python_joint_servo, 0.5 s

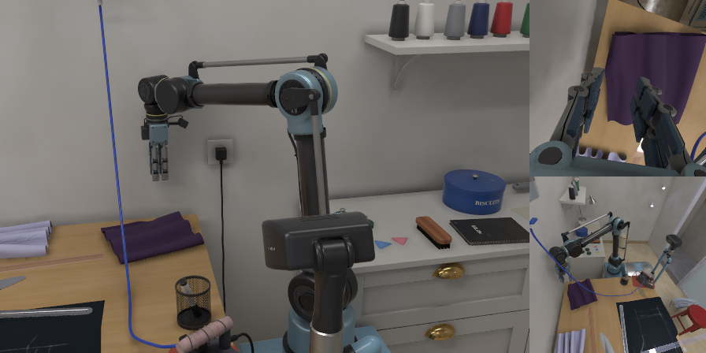R joints -37 8 99 1 89 -57, 746 370 981, 0 2 -100, -100 -6 0, 44. Camera -948 436 1636, 90 -21 -37, -22 -97 1
arm.servo_j([-0.645, 0.144, 1.730, 0.011, 1.552, -0.990])
arm.gripper.move(0.044)

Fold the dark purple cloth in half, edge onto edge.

arm.servo_j([-0.611, 0.119, 1.676, -0.006, 1.567, -0.963])
